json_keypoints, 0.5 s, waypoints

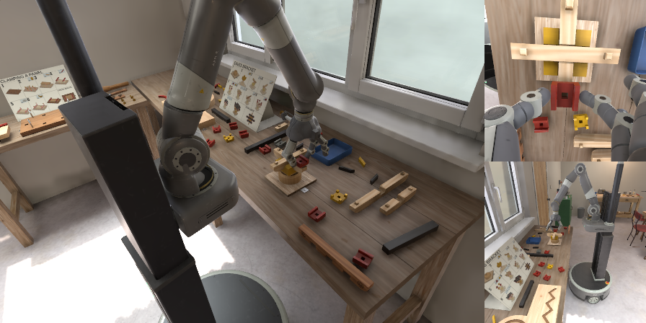R 470 -43 143, 4 9 -100, 99 -14 2, 43, tips 0 -35 175, 30 94 176, 0 32 178, -30 94 176. Base. Camera -184 -590 754, 47 66 -58, 76 -64 -11
{"arm": {"points": [466.3, -53.5, 262.3, 439.1, -38.3, 142.1, 501.8, -47.2, 143.5], "thumb": [0.0, -34.7, 175.5], "index": [30.3, 94.2, 175.9], "middle": [0.0, 31.9, 177.8], "ring": [-30.3, 94.2, 175.9]}, "base": [0.0, 0.0, 0.000]}

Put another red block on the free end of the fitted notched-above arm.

{"arm": {"points": [456.5, -76.6, 292.9, 420.0, -57.2, 172.4, 503.3, -76.9, 174.4], "thumb": [0.0, -46.0, 175.5], "index": [30.3, 123.3, 158.6], "middle": [0.0, 43.2, 177.8], "ring": [-30.3, 123.2, 158.6]}, "base": [0.1, 0.0, 0.000]}
